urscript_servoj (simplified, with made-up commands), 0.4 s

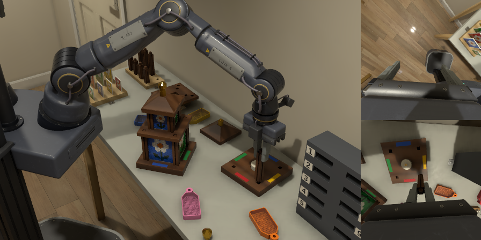R joints 62 45 -49 62 38 66 -76, 99 -756 127, 0 1 -100, -49 -87 0, 17. L joints 6 8 -10 93 -19 74 -12, 401 382 334, 0 0 -100, 0 -100 0, 110. Torso joints 579. Base. Camera -856 -893 885, 77 30 -56, 34 -94 -4
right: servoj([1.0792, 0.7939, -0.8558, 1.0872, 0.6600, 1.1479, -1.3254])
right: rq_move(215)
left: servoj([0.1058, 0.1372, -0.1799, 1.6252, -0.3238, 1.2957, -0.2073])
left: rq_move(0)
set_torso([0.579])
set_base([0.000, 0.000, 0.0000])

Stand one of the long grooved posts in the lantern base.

right: servoj([1.0848, 0.8114, -0.8459, 1.0871, 0.6665, 1.1302, -1.3271])
right: rq_move(237)
set_base([0.000, 0.000, 0.0002])
